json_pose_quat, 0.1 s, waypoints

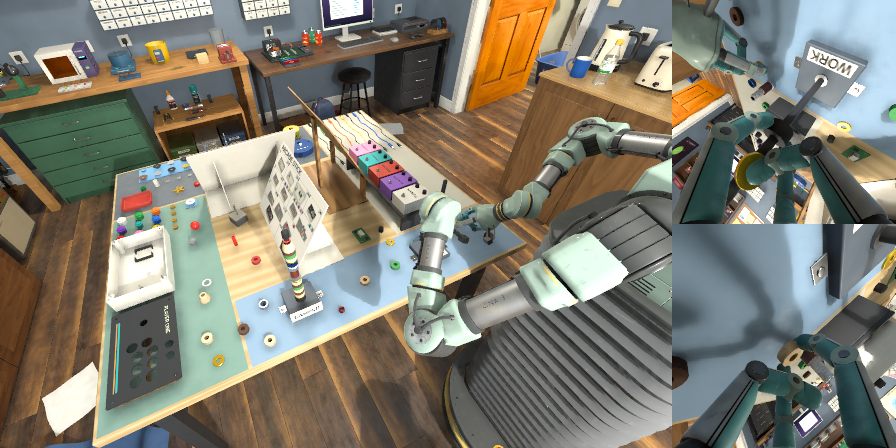R 483 43 37, 60 28 -75, 68 32 66, 36, tips 0 29 102, 24 11 149, -19 11 148. L 448 205 159, 46 -46 -76, -53 54 -65, 35, tips 0 -28 102, 21 -10 148, -23 -11 148. Base. Camera -76 753 857, 66 -27 -70, -42 -90 -5
{"right": {"position": [0.483, 0.043, 0.037], "rotation": [0.189, 0.501, 0.791, 0.295], "gripper": 0.036, "thumb": [0.000, 0.029, 0.102], "index": [0.024, 0.011, 0.149], "middle": [-0.019, 0.011, 0.148]}, "left": {"position": [0.448, 0.205, 0.159], "rotation": [0.132, -0.357, 0.867, -0.322], "gripper": 0.035, "thumb": [0.000, -0.028, 0.102], "index": [0.021, -0.010, 0.148], "middle": [-0.023, -0.011, 0.148]}, "base": [0.000, 0.000, 0.000]}

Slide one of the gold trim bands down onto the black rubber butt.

{"right": {"rotation": [0.186, 0.505, 0.789, 0.297], "gripper": 0.022, "index": [0.016, 0.010, 0.147], "middle": [-0.011, 0.009, 0.145]}, "left": {"position": [0.448, 0.205, 0.079], "rotation": [0.136, -0.362, 0.863, -0.325], "gripper": 0.021, "index": [0.015, -0.009, 0.146], "middle": [-0.017, -0.010, 0.146]}, "base": [0.000, -0.001, 0.000]}
